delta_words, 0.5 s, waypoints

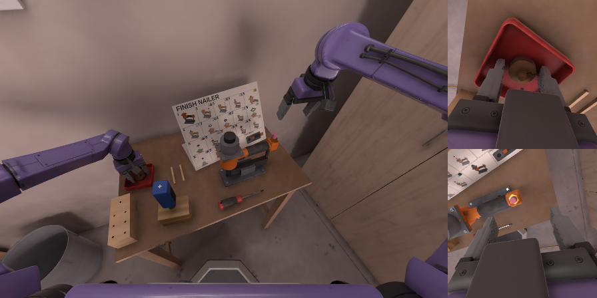R 229 310 425, -5 97 25, 98 0 19, 84. L -370 598 365, 0 100 0, 81 0 59, 54. Base. Head 0 49. Camera 622, 0 76 66, 100 0 0

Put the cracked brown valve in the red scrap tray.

R right 0 L up 63 cw 1 B500500500 E498500
